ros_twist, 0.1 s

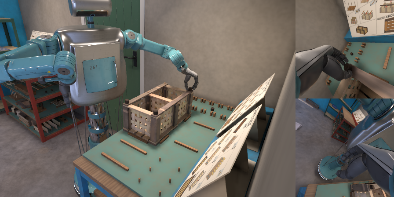R 332 -258 279, 0 0 -100, -97 25 0, 38, tips 15 20 124, 24 73 125, 6 73 126. L 422 456 208, 2 1 -100, -26 -97 -2, 30, tips 15 -24 124, 23 -70 126, 6 -70 126. Base. Camera 1136 -449 655, -71 56 -43, 61 79 2

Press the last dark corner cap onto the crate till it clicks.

right_twist: {linear: {x: 0.000, y: 0.000, z: 0.000}, angular: {x: 0.00, y: 0.00, z: 0.00}}
right_gripper: {position: 0.038}
right_thumb: {thumb_x: 0.000, thumb_y: 0.000, thumb_z: 0.000}
right_index: {index_x: 0.000, index_y: 0.000, index_z: 0.000}
right_middle: {middle_x: 0.000, middle_y: 0.000, middle_z: 0.000}
left_twist: {linear: {x: 0.000, y: 0.001, z: 0.052}, angular: {x: 0.00, y: 0.00, z: 0.00}}
left_gripper: {position: 0.035}
left_thumb: {thumb_x: -0.001, thumb_y: 0.019, thumb_z: 0.005}
left_index: {index_x: 0.011, index_y: -0.021, index_z: 0.000}
left_middle: {middle_x: 0.000, middle_y: -0.029, middle_z: 0.000}
cmd_vel: {linear: {x: 0.000, y: 0.000}, angular: {z: 0.00}}
